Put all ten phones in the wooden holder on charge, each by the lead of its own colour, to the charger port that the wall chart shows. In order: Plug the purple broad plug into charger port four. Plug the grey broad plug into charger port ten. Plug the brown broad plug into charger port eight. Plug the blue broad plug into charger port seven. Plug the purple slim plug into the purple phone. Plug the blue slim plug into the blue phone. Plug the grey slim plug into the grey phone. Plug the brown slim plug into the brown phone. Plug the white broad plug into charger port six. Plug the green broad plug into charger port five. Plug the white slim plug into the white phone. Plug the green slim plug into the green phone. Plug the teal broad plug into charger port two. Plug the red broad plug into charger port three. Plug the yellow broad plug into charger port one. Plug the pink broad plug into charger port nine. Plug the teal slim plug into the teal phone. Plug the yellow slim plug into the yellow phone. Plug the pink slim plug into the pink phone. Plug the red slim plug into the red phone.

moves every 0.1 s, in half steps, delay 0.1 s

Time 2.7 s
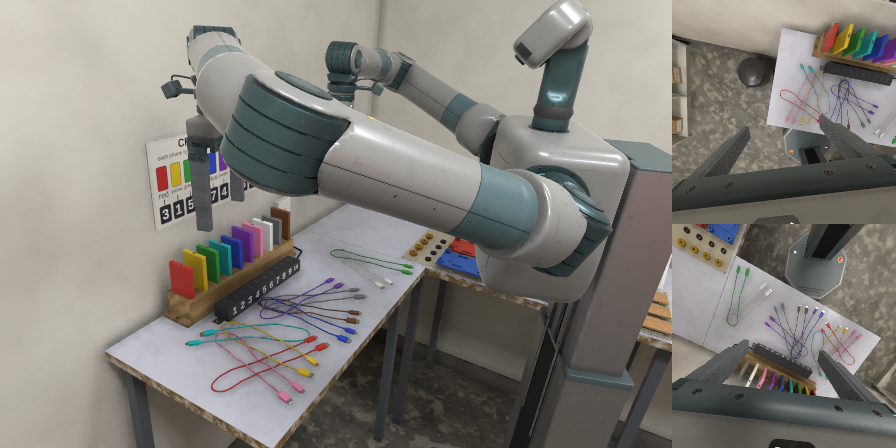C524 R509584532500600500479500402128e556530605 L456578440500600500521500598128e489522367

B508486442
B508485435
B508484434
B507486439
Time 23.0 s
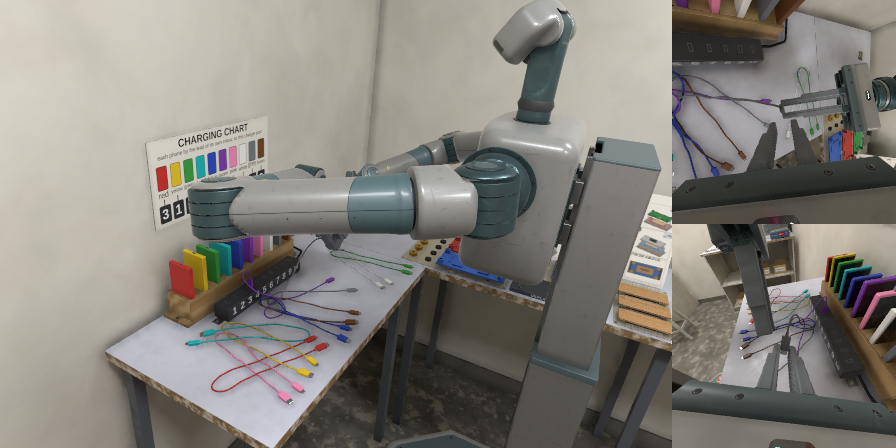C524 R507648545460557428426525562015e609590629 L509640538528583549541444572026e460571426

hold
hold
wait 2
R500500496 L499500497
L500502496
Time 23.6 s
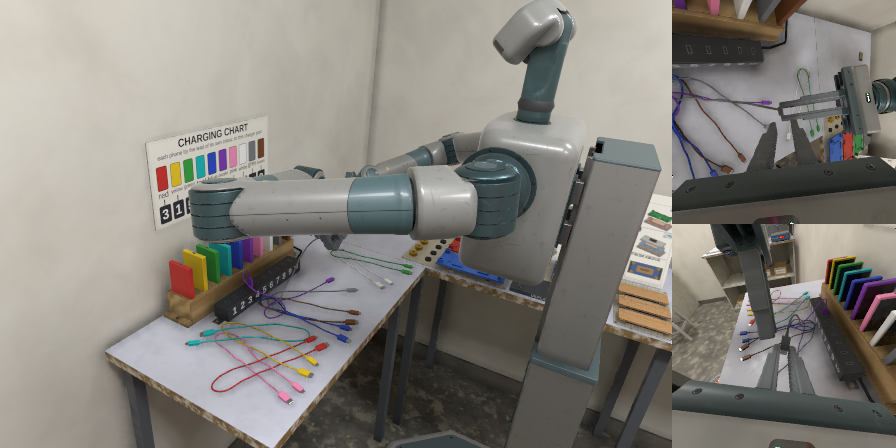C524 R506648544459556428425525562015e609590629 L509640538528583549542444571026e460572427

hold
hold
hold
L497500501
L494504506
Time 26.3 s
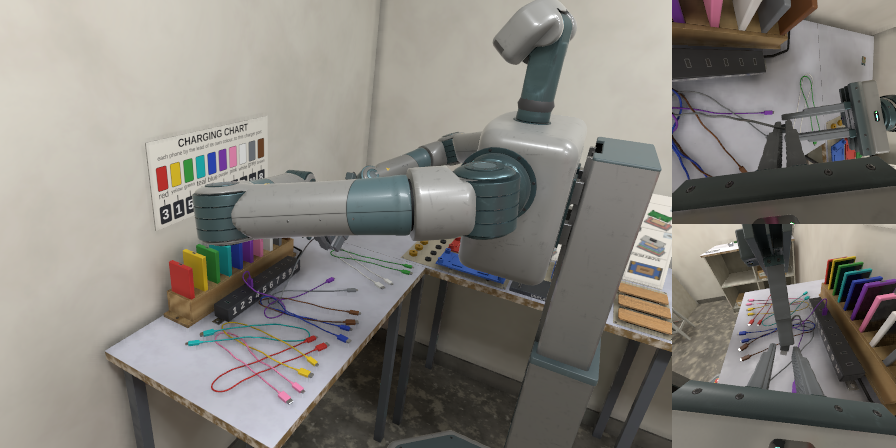C524 R506648544459557429426524562030e608590629 L504645544528583549541444571007e460574430

R565486546511508481500 L492502505497498510500
R588494548522516467500 L476508516492496521500
R605504540532522454500 L456514530487492537500
R613514529539528447500 L438522542482488552500
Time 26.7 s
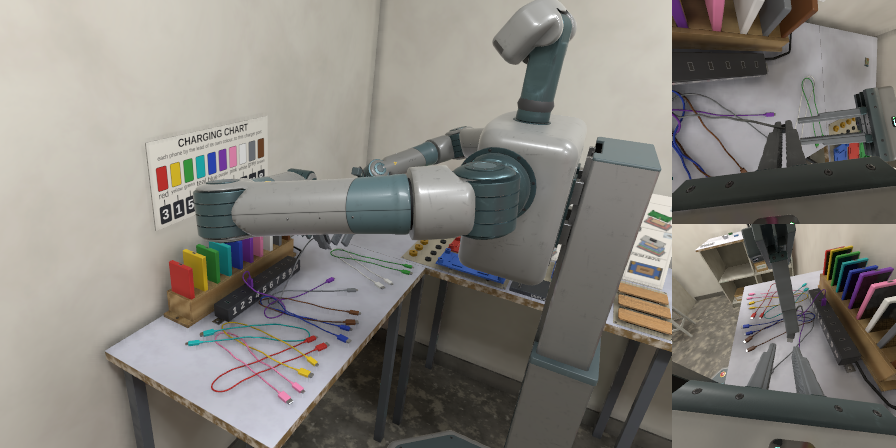C524 R514646550461563433430527566030e616584631 L502645545524584548543447573007e461573433

R620520526545536441500 L421526553477486565500e522448634
R626522524550542439500 L407526561475484576500
R633522527557548441500 L404526563476482579500
R638520527562550444512 L407526561478484575500
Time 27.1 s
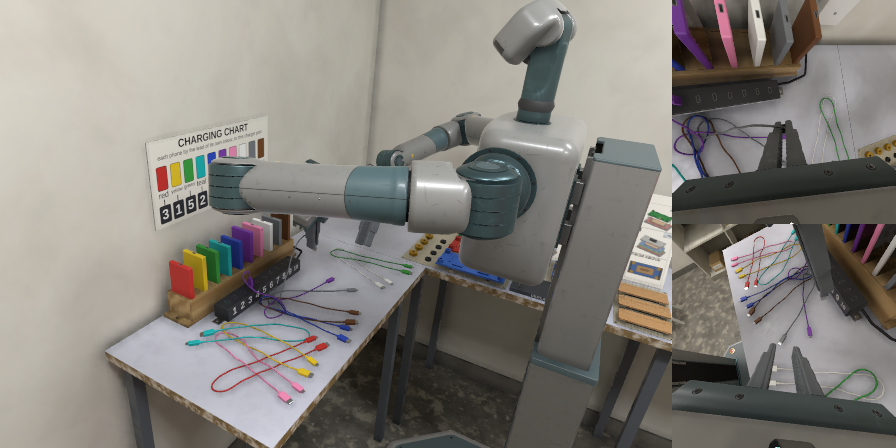C524 R535650555476588459455528585030e616572633 L490650554489593536552474581007e465565457

R631522527559548452500e425484490 L426530549483486560500
R617524523554542460500e419496487 L444536534490492540500
R587528518540532473500 L465538519496496523500
R560528508526520483500 L480536509498498511500
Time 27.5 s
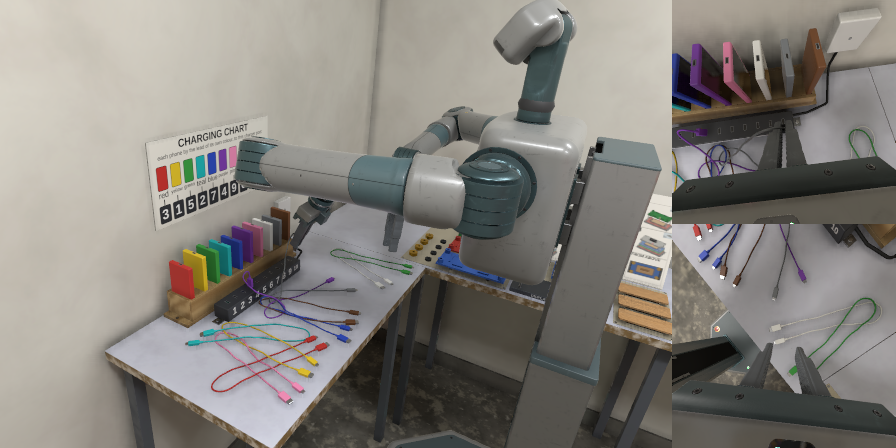C524 R555654560494599491484508598042e606570632 L478656561459588526550498586007e472566473

R534522502515510490500 L492526502
R519514500
L500504500
R504502498
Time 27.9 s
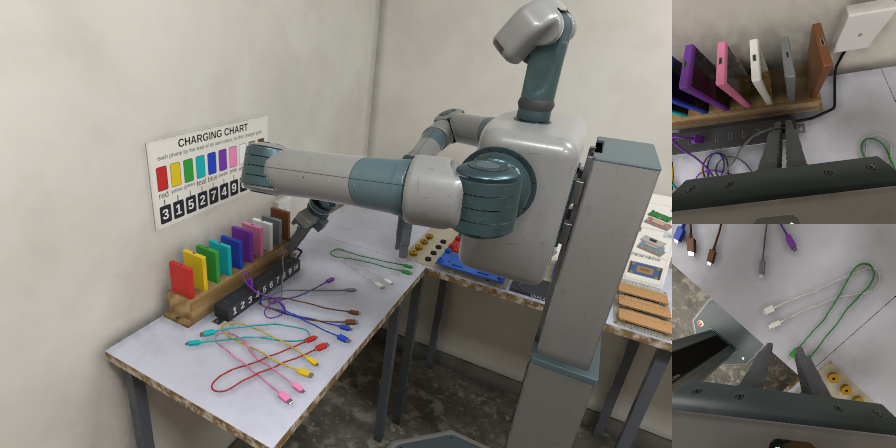C524 R561657561499600500491500600042e604572631 L476660563456586525550500587007e473568475

hold
hold
hold
L499510497
L498522496
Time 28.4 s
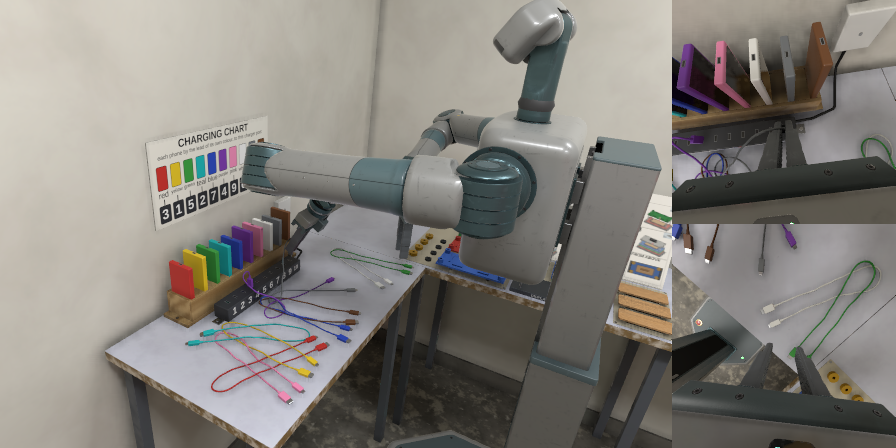C524 R561658561499600501490499600042e603573631 L476660563456586525550500587007e473568475

L498526496
L499520497
L502510497
L504504498
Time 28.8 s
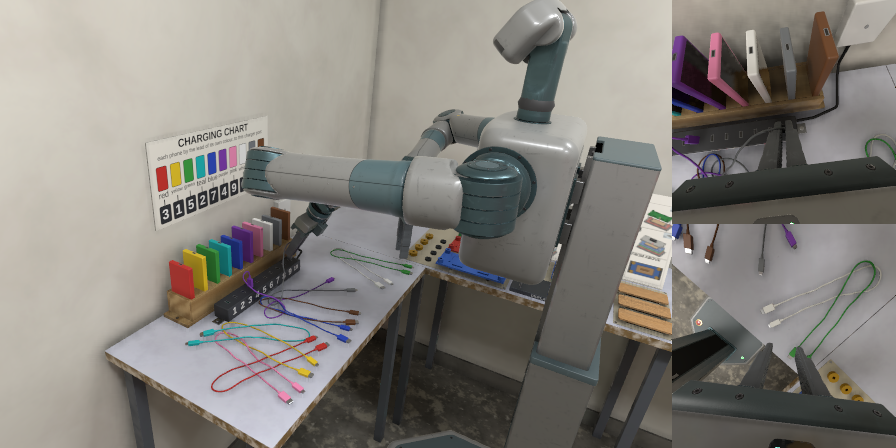C524 R561658561500600501490499600042e603573631 L476664563457586525550500587007e473571475

L506502494
L505502491
L506502494498500496500
L506502494495500490500
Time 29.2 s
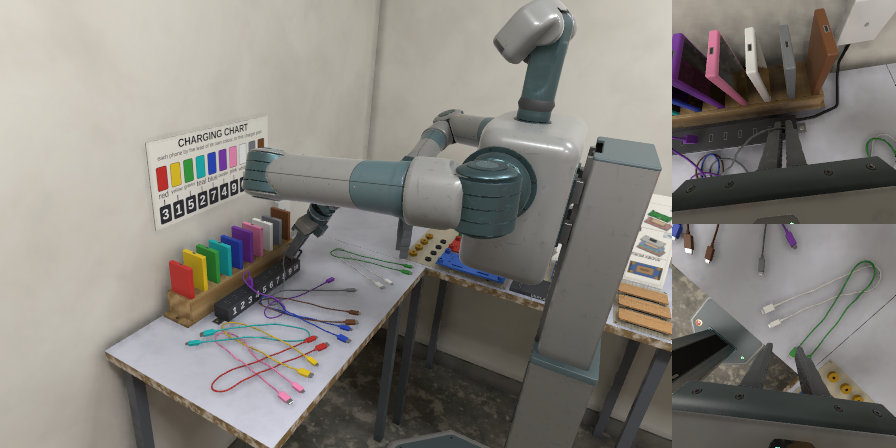C524 R561658561499600501490499600042e603573631 L476664563456586526550500587007e473571475

L502504497488500481500
L499504497484500472500
L498506499484500472500
L498508499488500477500
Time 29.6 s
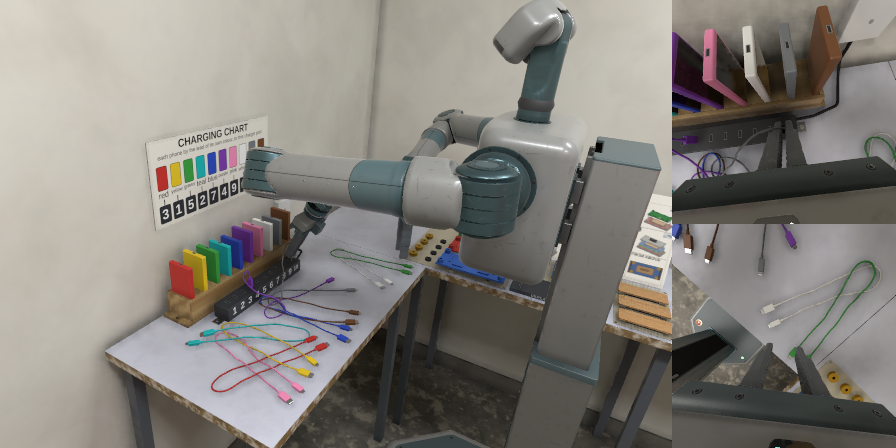C524 R561658561499600501490499600042e603573631 L476664563462590522550500587007e473570475

L499508497492500486500
L501508498
hold
hold
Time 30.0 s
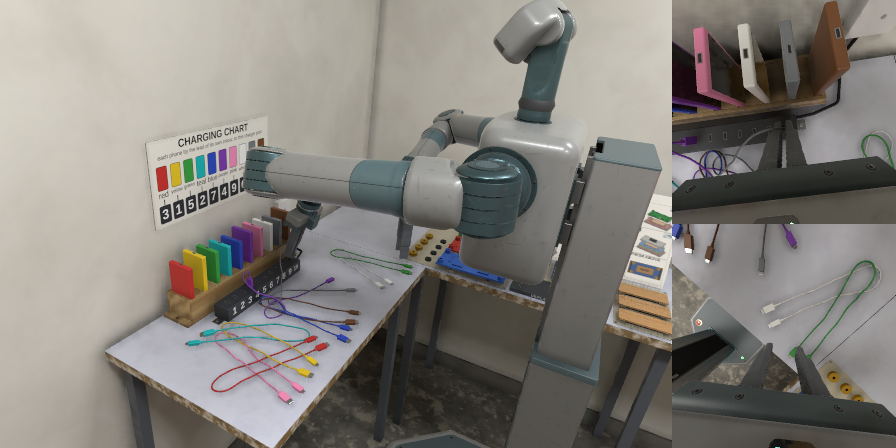C524 R561658560499600501490499600042e603573631 L475665563471594517550500587007e473570475

L502506497
hold
L502506497
L502512497
L502520497
L500526496
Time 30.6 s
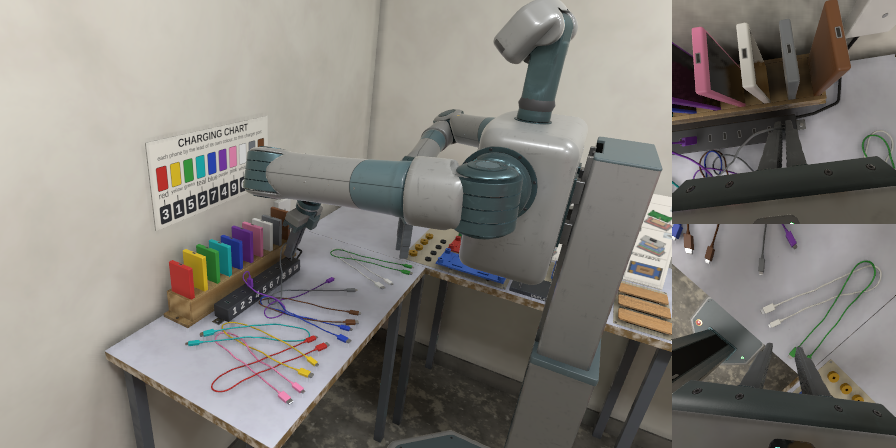C524 R561658560499600501490499600042e603573631 L475665563472594516550500587007e473570475

L500530496
L500526496
L500520496
L500510496
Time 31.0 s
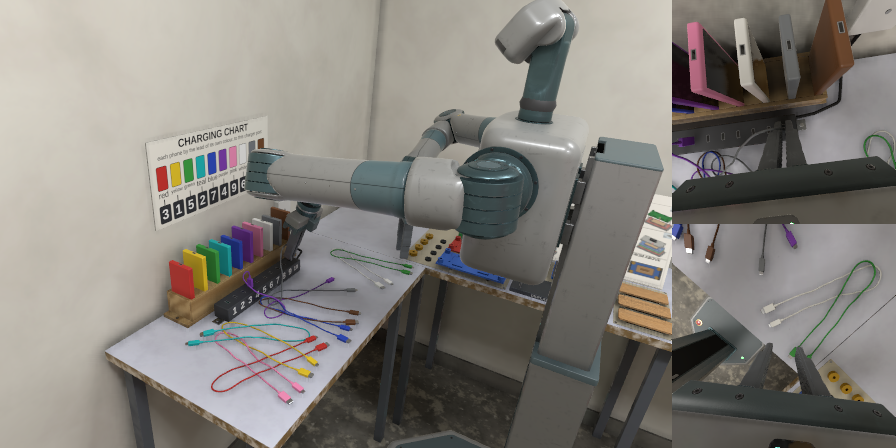C524 R562658560499600501490499600042e603573631 L475666563471594517550500587007e473571475

L500498496
L500496496
hold
R500496496500500500500
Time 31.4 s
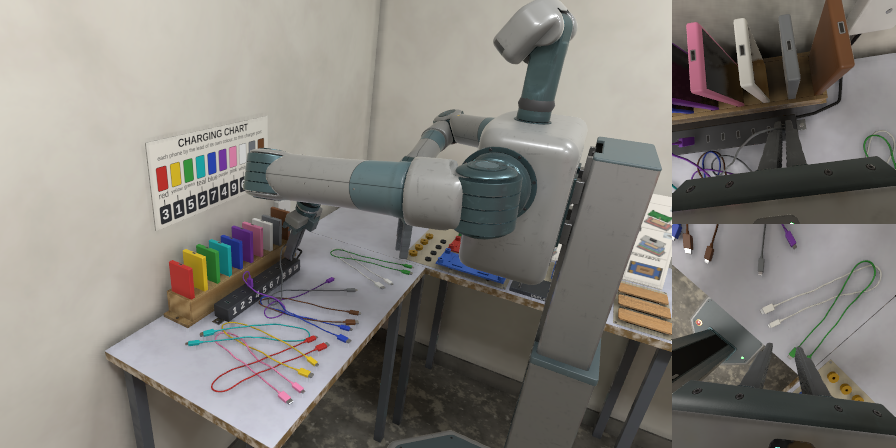C524 R561658561500600500490500600042e603573631 L475666563472595516550500587007e473571475

hold
hold
hold
R501500498500500500488 L502496497500500500511
hold
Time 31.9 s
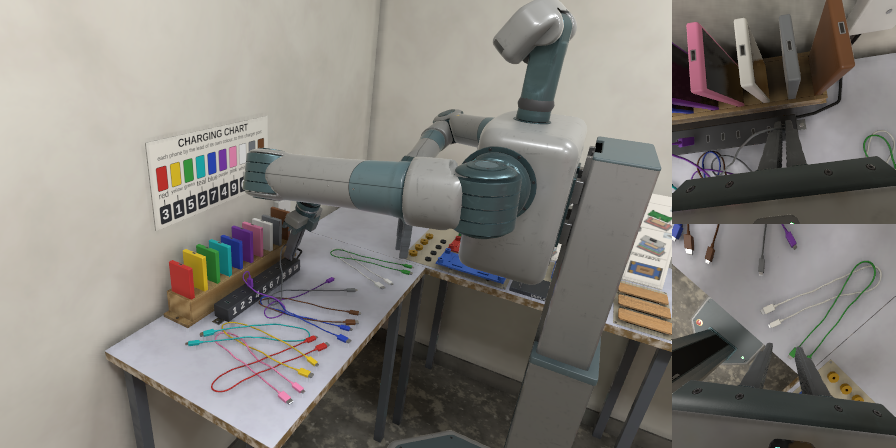C524 R561658561500600500490500600042e603573631 L475666563472595517550499587007e473571475

hold
hold
L501496498
L504488498
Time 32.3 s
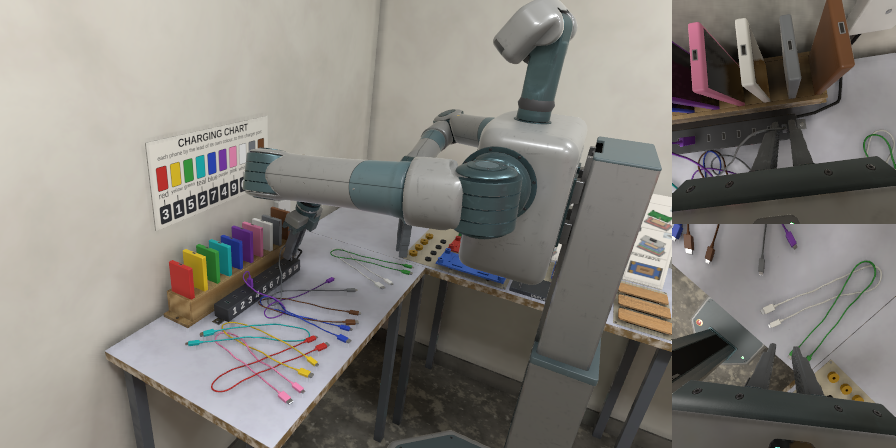C524 R561658561500600500490500600030e603573631 L475666563472595517550500587018e473571475

L509474493
L517450487
L528428480
L548410471
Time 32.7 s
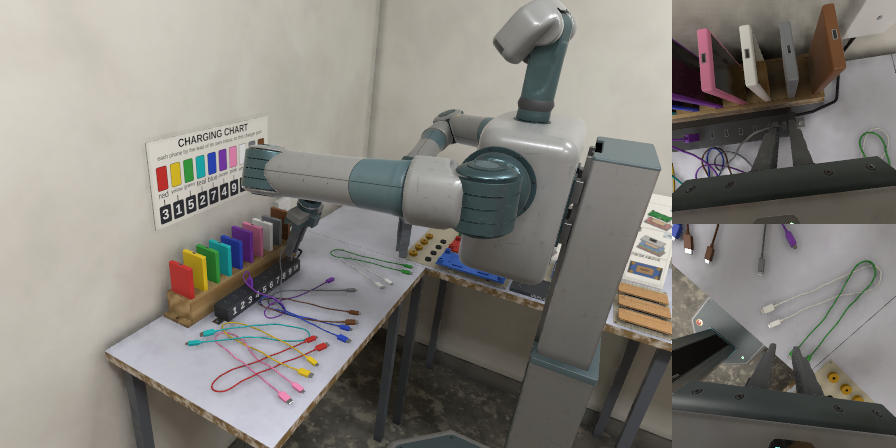C524 R561658561500600500490500600030e604573631 L477662562472595517550499587018e473569474

R499498495 L565400458500500500508
R492498481 L571398440499500497500
R482500461 L567404419500500496500
R462504428e397518469 L547414395503500490500
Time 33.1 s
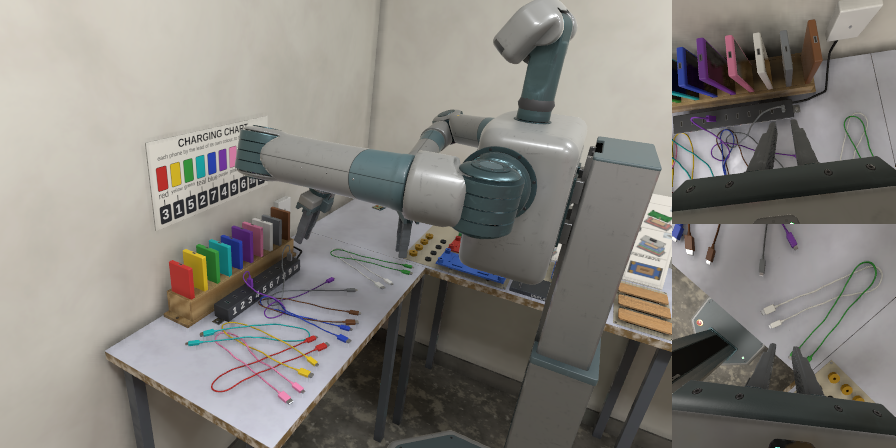C524 R561658560500600500490500600030e603573631 L486646556472595517550499587026e470559471

R442506398 L519426371507500485500
R427508372500502500500 L496436355509502482500
R420510358e323540403 L481442346511502478500
R418510353e329540388 L478444342511502478500
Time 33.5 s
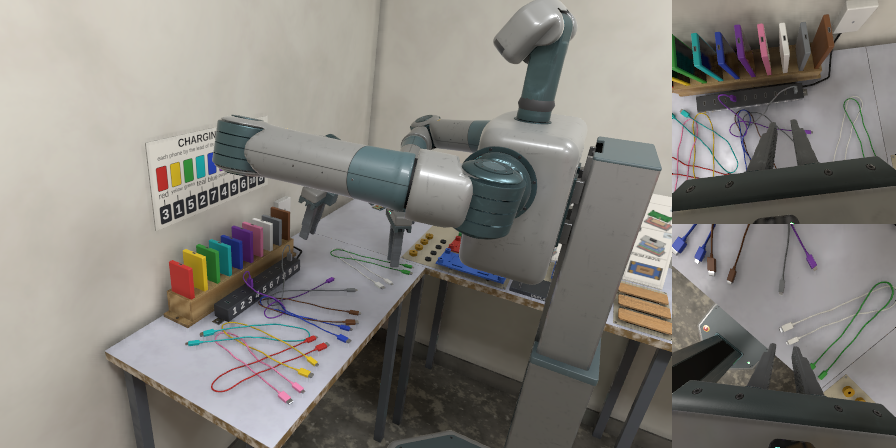C524 R552659544500600500491500600030e583577624 L489635537479595521550492586026e464551454

R418510350e340536378 L477444341511502478500
R420510349500502500500e355534373 L477444341509502477500
R419510351499502502512e371532366 L475444343509502477500
R423516360e392532372 L477448356511502478500
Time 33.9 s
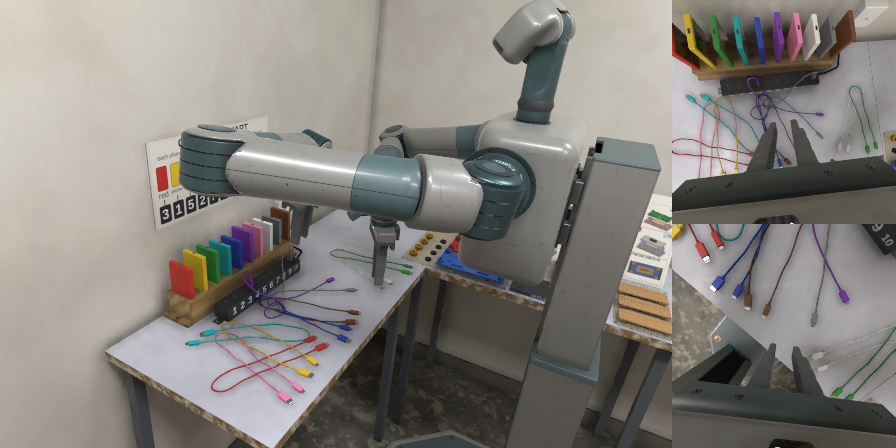C524 R538661521500600500492500600030e557583606 L485626512490596527550481585026e460548421

R433522375e416532384 L480454371510500480500
R451530407e443528412 L486466403507500485500
R469532439e470530442 L493476438503500490500
R485528470e488524469 L498486468
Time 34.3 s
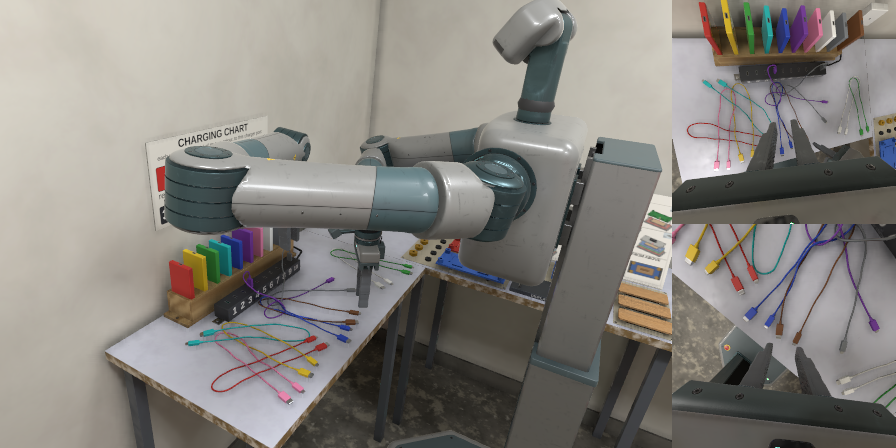C524 R528665502500600501492499600042e541588586 L482619492500595532548472583026e465548390

R495520490
hold
hold
R503500499500500500500
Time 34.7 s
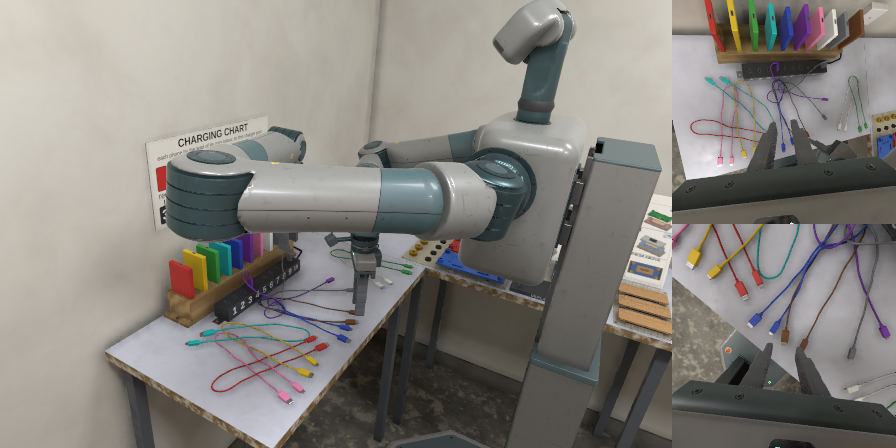C524 R526668500500600500492500600042e540591582 L481618490501595532547471583026e467548384

R503498499
hold
L503498502
hold
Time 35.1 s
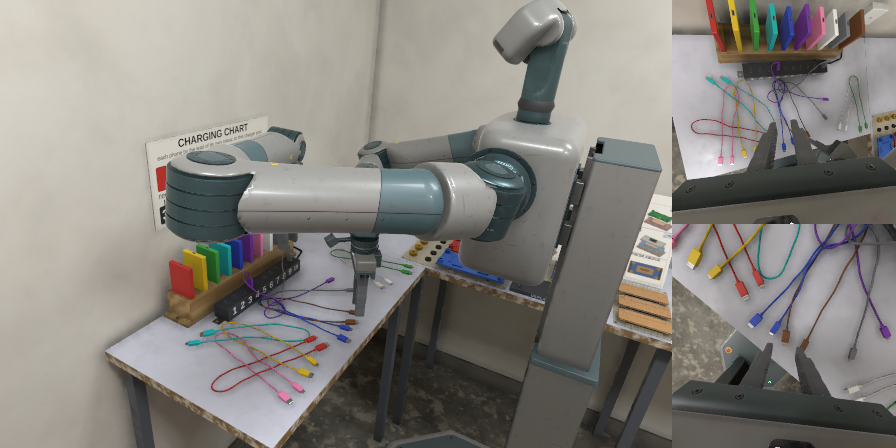C524 R526668499500600500492500600042e539591582 L481618489501595532547471583026e467548384

hold
R503498502 L503498502
R502498504 L504498505
hold
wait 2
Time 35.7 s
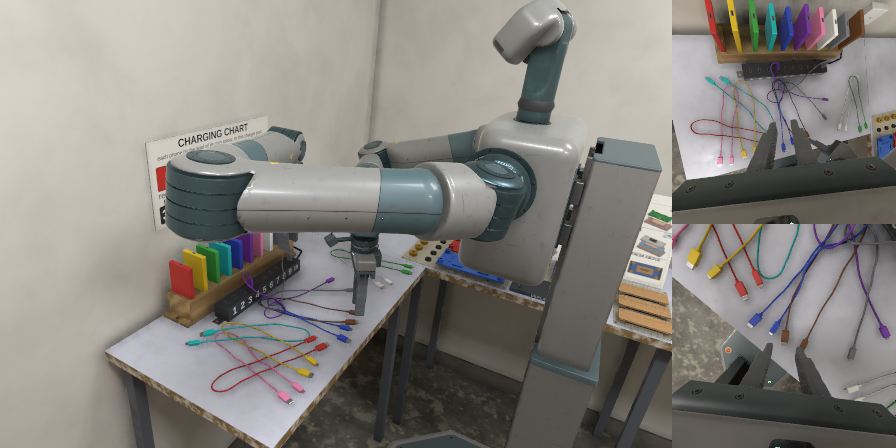C524 R526668500500600500492500600042e540591583 L481618490501595532547471583026e467548385

hold
R503508499500500500486 L504498498501500498500
R503520499 L505500496502502497500
R503538499 L507500492507502492500
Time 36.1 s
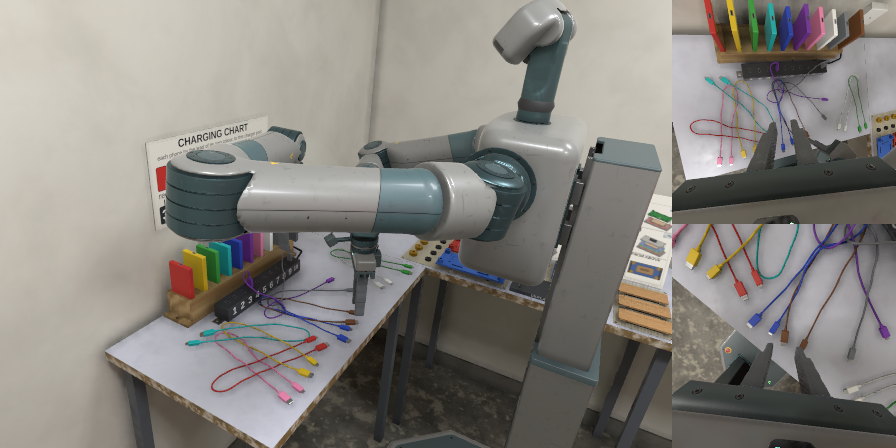C524 R526669500500600500492500600028e540591582 L481618490502594533547470583026e467549384

R501550498 L509502489509504489500
R501550498 L511504486510504487500
R501542498 L509506485511504486500
R502528501 L512506484510504483500
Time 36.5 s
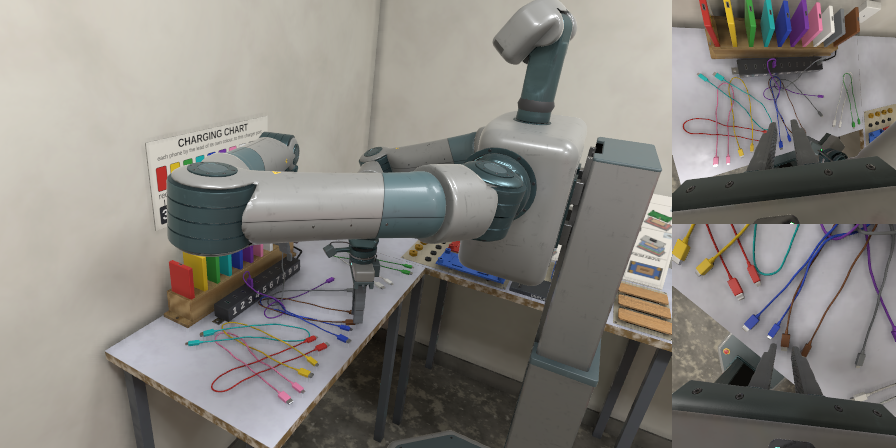C524 R526676499501600500492500600028e541595582 L482619488508593537547464581026e469551380

R502516501 L509504485510504483500
L512504484512504484500
R502502501499500502472 L510504483512504484500
R502500501 L510504483512504484500
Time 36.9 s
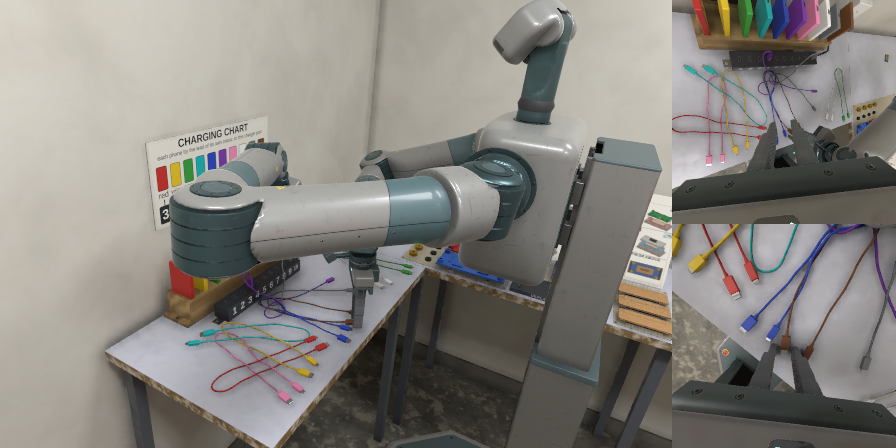C524 R526679499500600500492500600028e542598581 L483620486517589542545455577026e472554373

R502498501 L510504483512504484500
R503486499 L510502487511504486500
R502472501 L509502489510502487500
R495450509493494503500 L509502496
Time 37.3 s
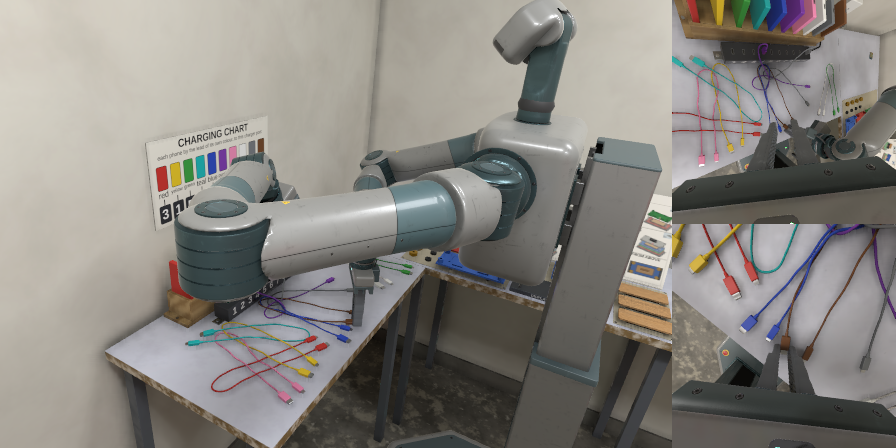C524 R526678499500600500492500600015e542598582 L485621483526585547543447573026e475558367

R485432521486488508500e517452552 L512506507e499502502
R468424541472476520500e556446601 L524514533501502498500e481500531
R453424563458464531500 L540524561e464504560
R438426580446456542500 L557536595e448508595
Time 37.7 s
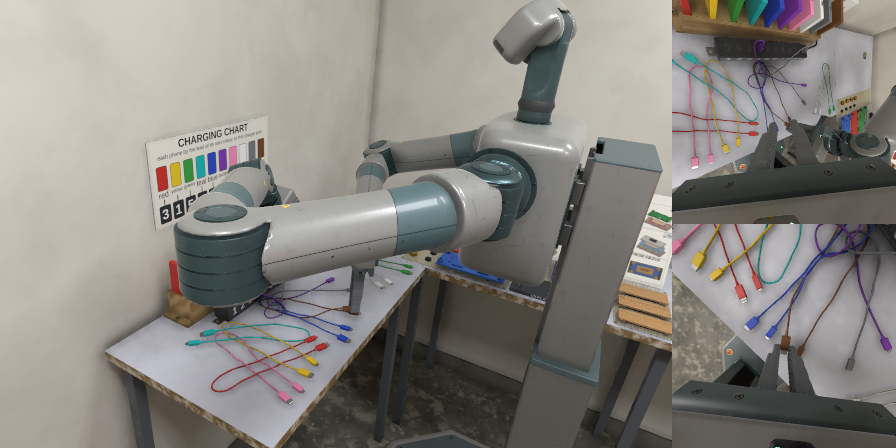C524 R523669503494599491484508598015e544592588 L486622485528583549541444571026e475559367

R430426589441452551500 L571544615500500500500
R430428589444454558500 L571546619
R433432584448458560500e665474611 L567544610
R439438575455464559500e638476581 L554538596
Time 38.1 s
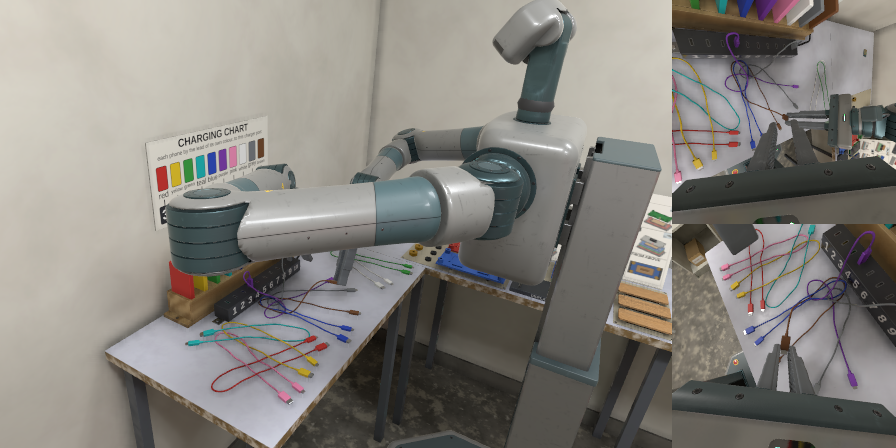C524 R511657518475585455452530582015e575586618 L497630504528583548542444572026e465561388

R442444565463470554500 L539534579
R446450559466474552500 L523532567
R451462547471480544500e571540517 L508532556
R455476529478484536500e547554503 L496534549
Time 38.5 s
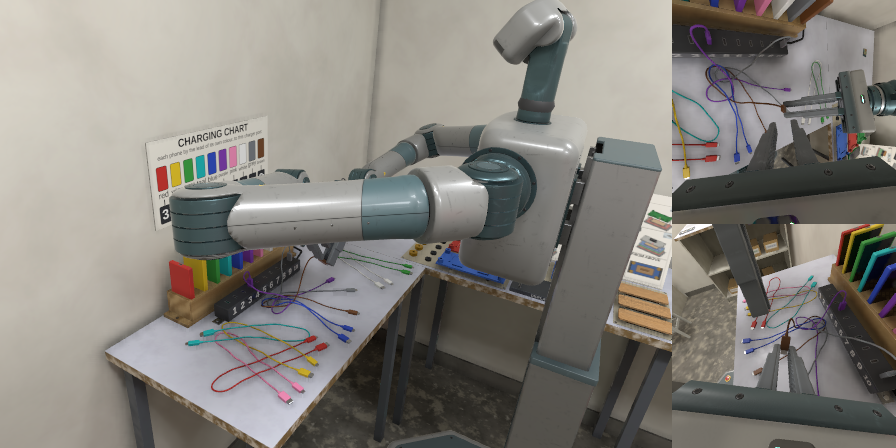C524 R503649526464568436433529569015e588584624 L502635515528583548541444572026e462564400

R465490512485490526500e523550493 L488530539
R478498498 L487524529
R490502494 L491516518
hold
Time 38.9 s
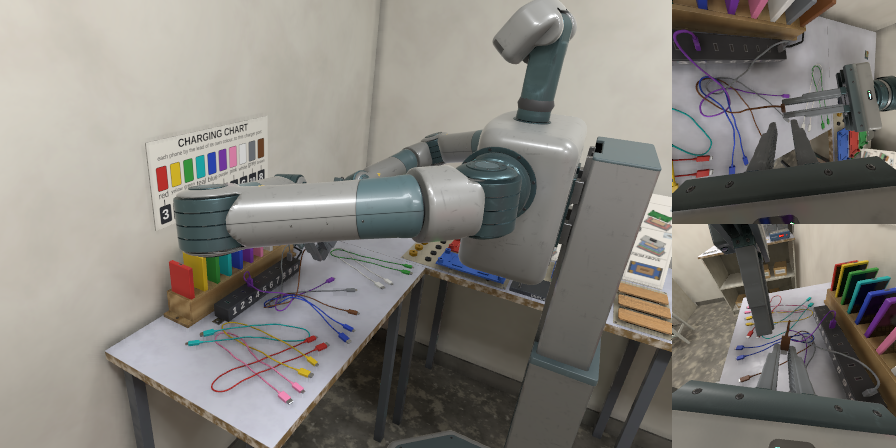C524 R498648529459557429426525562015e593590625 L500640522529583549541444571026e461567407

R500500496
hold
hold
hold
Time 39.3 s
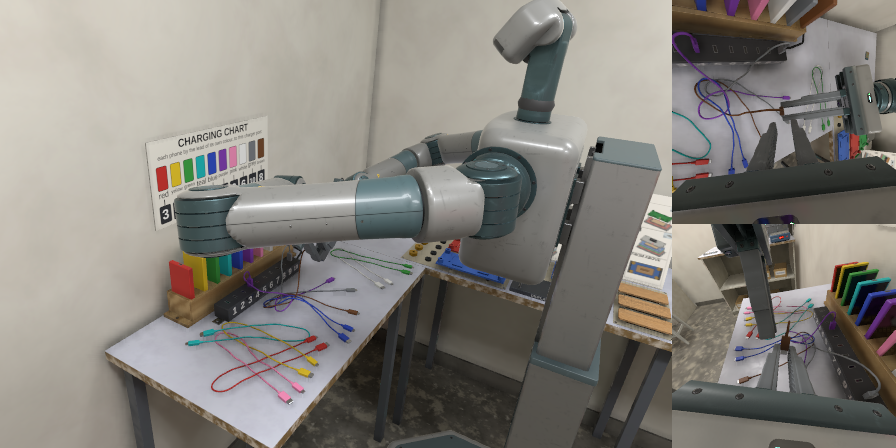C524 R497648529459557428426525562015e593591624 L500641522528583549541444571026e461568409

L501498498
R500498496 L500498496
hold
hold
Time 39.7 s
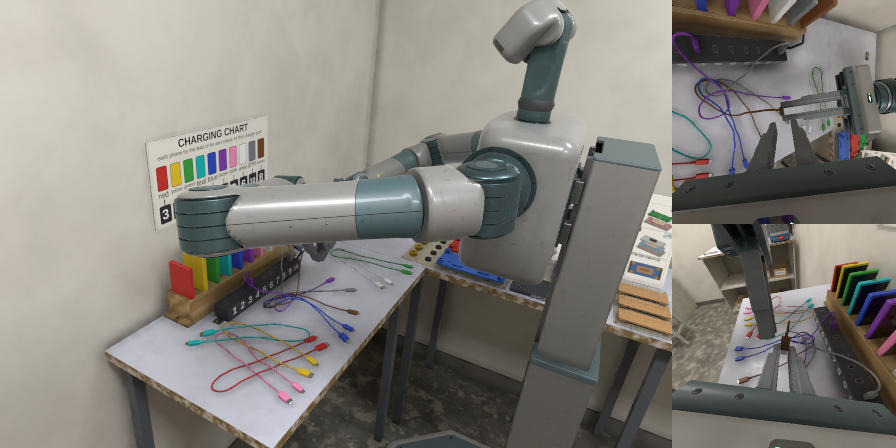C524 R497648528459557428426525562015e593591624 L500641522528583549541444571026e461568408

R502498497
hold
hold
hold
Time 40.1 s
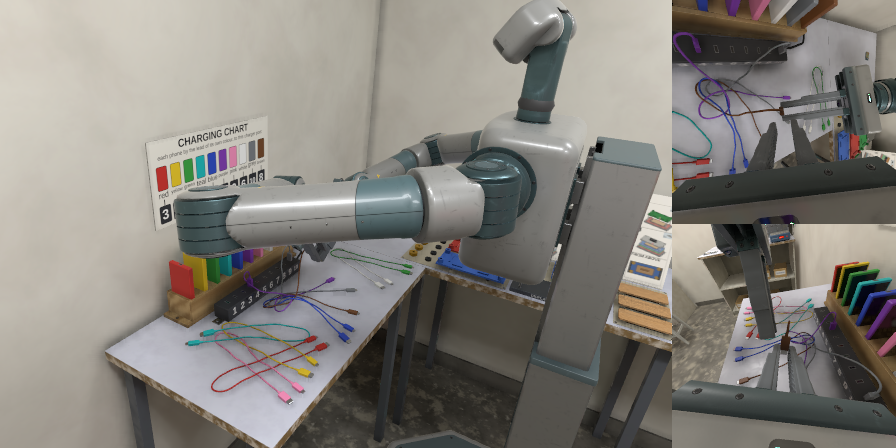C524 R497648528459557428426525562015e593591624 L500641522528583549541444571026e461568408

hold
hold
L498502503
L495504509
L489510514
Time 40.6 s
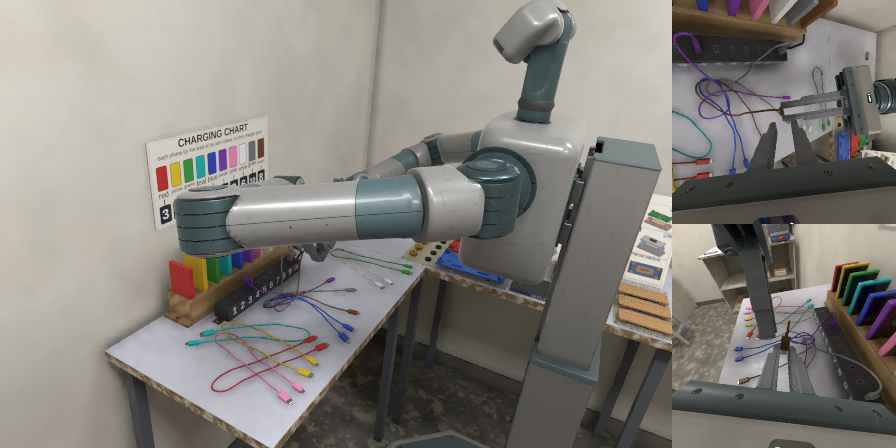C524 R497648528459557428426525562015e593591624 L499641522528583549541444571026e461568408

L485512521
L481514524
L483514525e497506524
L486510520
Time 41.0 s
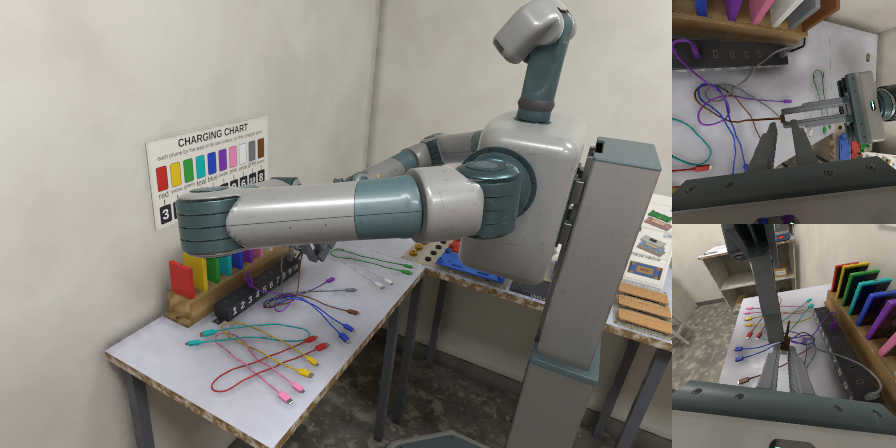C524 R497648528459557428426525562015e593591624 L497643525528583549541444571026e461570411

L490506513
hold
L499500502
hold
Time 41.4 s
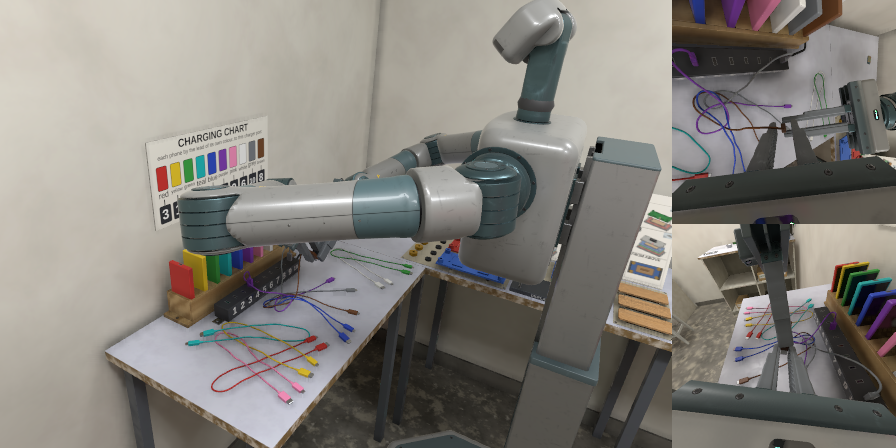C524 R497648528459557428426525562015e593591624 L495645528528583549541444571026e460570413

L501500498500500500474
hold
hold
L503498499
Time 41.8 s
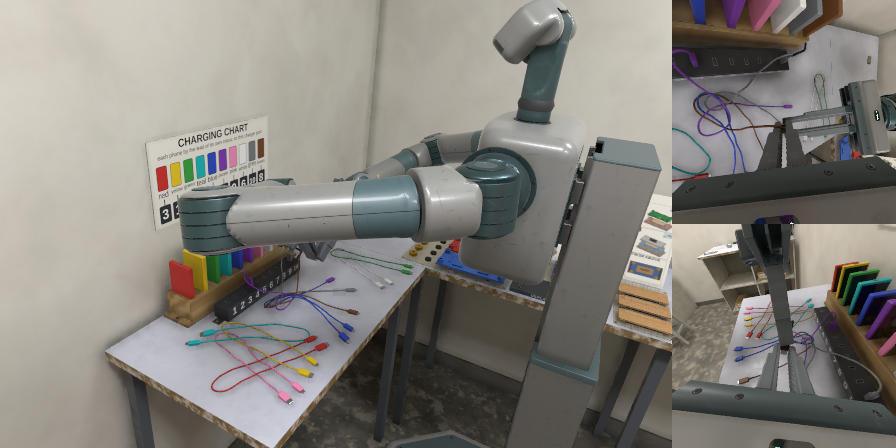C524 R497648528459557428426525562015e593591624 L495645528528583549541444571007e460570413

hold
R503498499499500502500
hold
hold
hold
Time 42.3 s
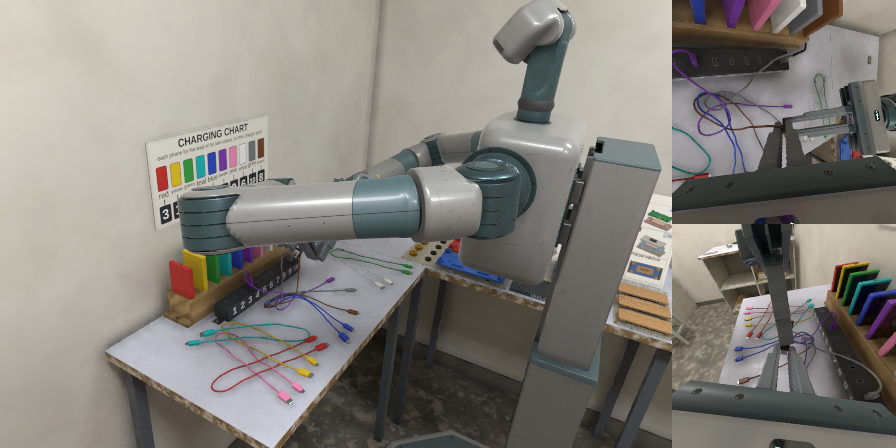C524 R497648528459556428426525562015e593591624 L495645528528583549541444572007e460570413

hold
R501498498500500500515
hold
hold
hold
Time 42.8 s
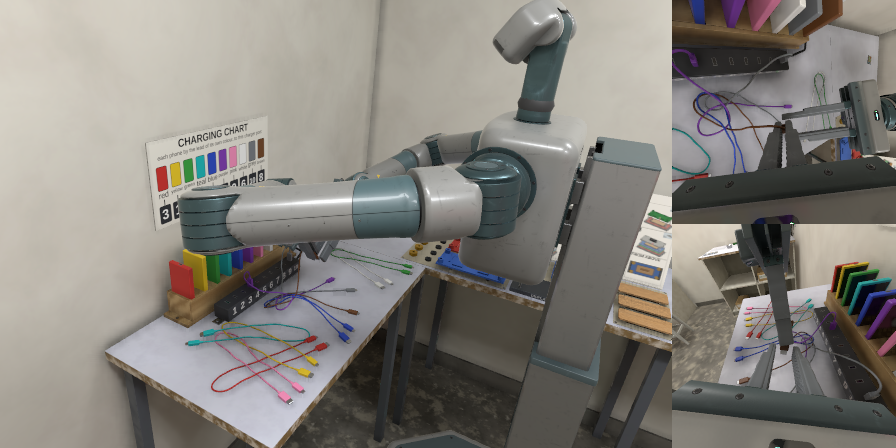C524 R497648528459556428426525562030e593591624 L495645528528583549541444571007e460570413

R507494504
R516488516
R532484529502506492500 L499500502498498503500
R552484538504514481500 L491502507497498510500
R563490531506522466500 L479508520492496521500
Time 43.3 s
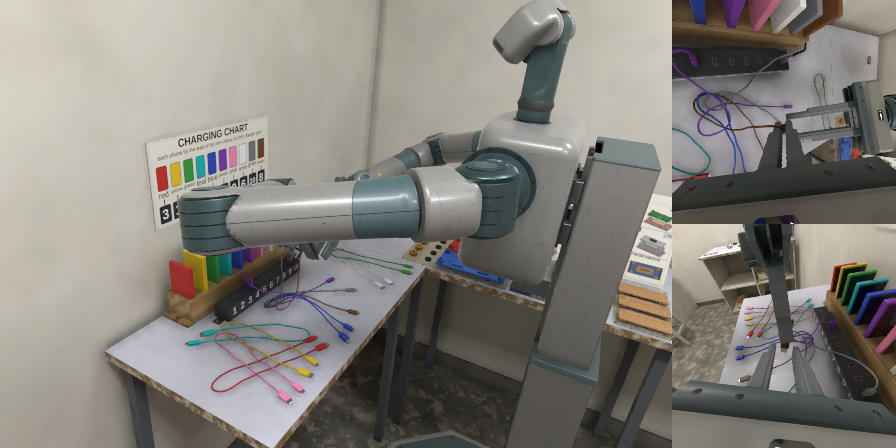C524 R500647531459557429427526563030e597588626 L495645528528583548541444572007e460570414

R568498515507530453500 L462514533487494534500
R564506499509536447500 L447518545482490545500
R564512490512544442500e477470500 L432522555479488558500
R565514485514550441500e469490493 L420524564476484567500
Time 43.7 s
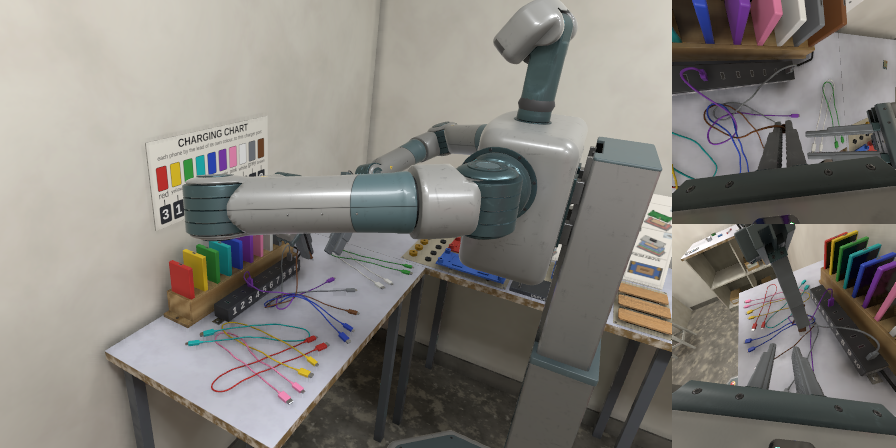C524 R509646534462567436443537573030e598581629 L490647532515589544547455576007e460567422

R569516483517558438500e462512486 L414524570475484573500
R573516483521564438500e450524479 L413526571477484573500
R579516482523572439500e433520471 L423528561481486563500
R579514482526576441500 L440536546488490547500
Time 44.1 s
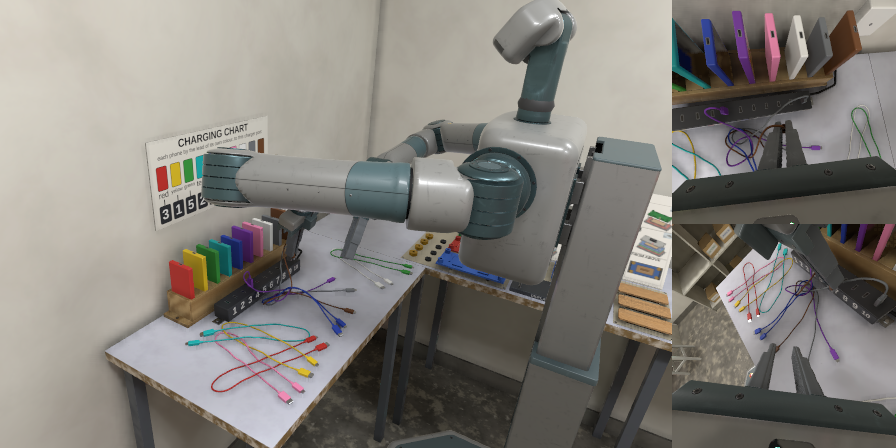C524 R519649532472583452480544588030e593581627 L477652542479593531552484584007e462562446

R580514480530580446500 L460538527492494528500
R580514480534584448500 L476538513
R582514480537582454512 L487528506
R581512481537580462500e388514430 L495518501501500503500
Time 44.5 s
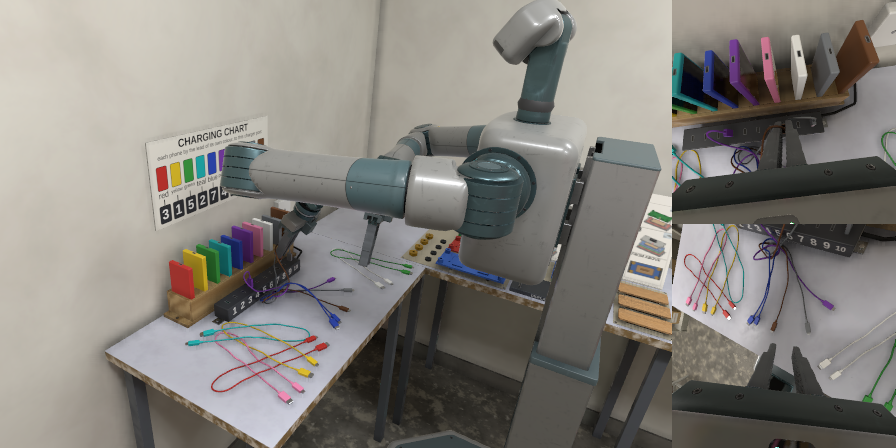C524 R532652529484595475530529591030e580584621 L469658549459588524550499587007e466565460

R576518483533568468500e406520432
R561526483525550478500e432526445
R545534487517532487500
R527536490
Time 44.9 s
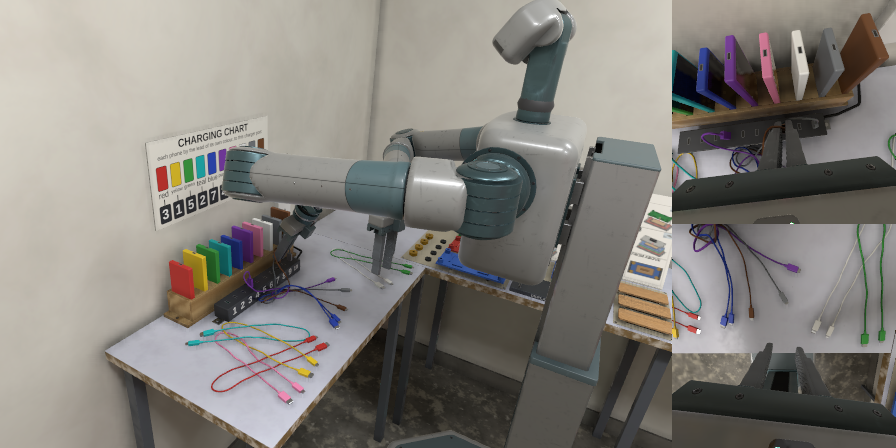C524 R543655526497600496567505574042e565587611 L468660549458588524550499587007e466567461

R515530495505508496500
hold
hold
hold
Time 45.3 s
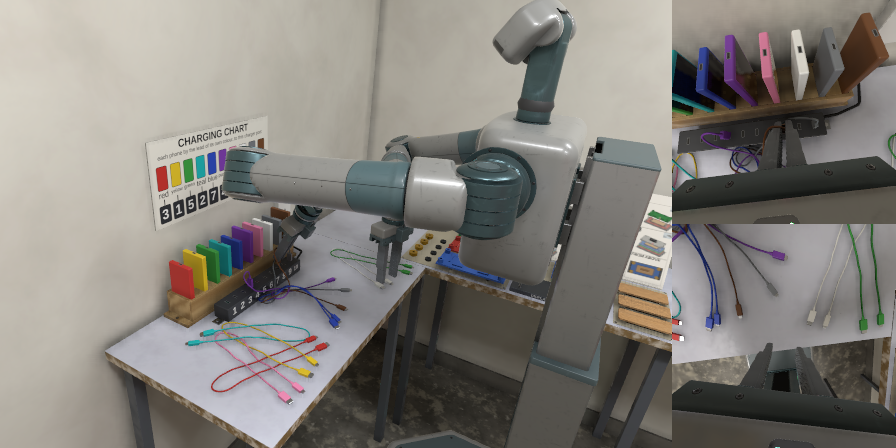C524 R547660525500600500572500569042e563591608 L468660549459588524550499587007e466567461

hold
L500510500
L498522499
L498526499
L499520497
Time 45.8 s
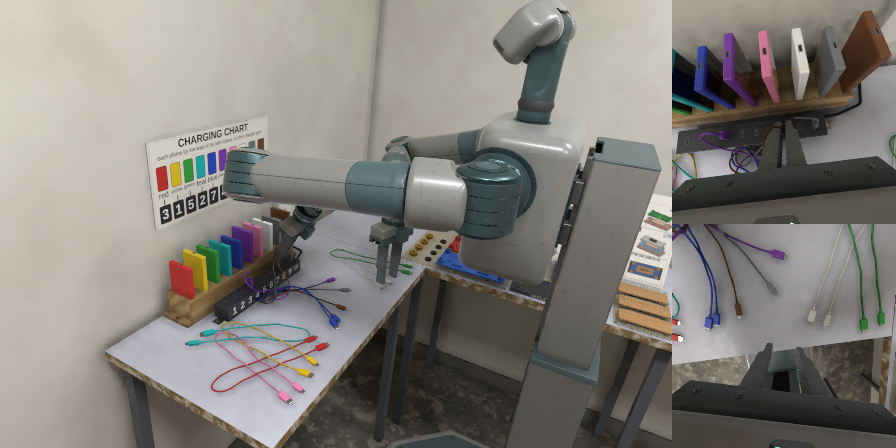C524 R547660525500600500572500569042e563592608 L468662549459588524550499587007e466568461

L503510499
L505504499
L507502497
L506502494
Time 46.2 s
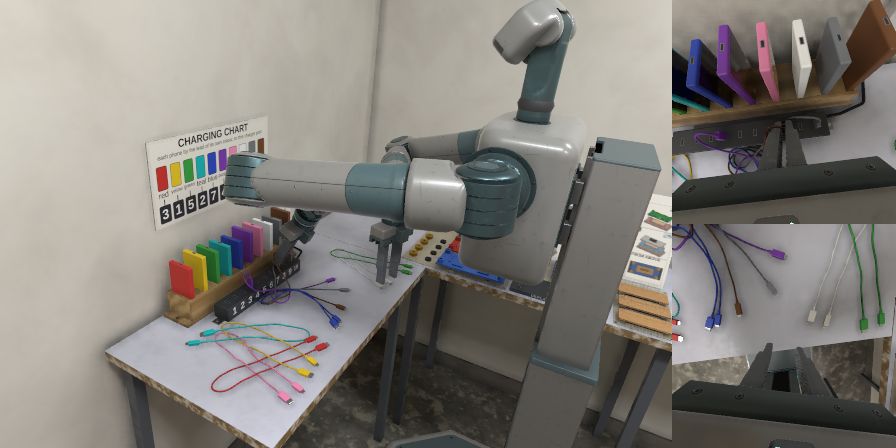C524 R547660525500600500572500569042e563592608 L468664549458587524550500587007e467570461

L506502494498500496500
L505502496495500490500
L502504497488500481500
L501506498483500474500
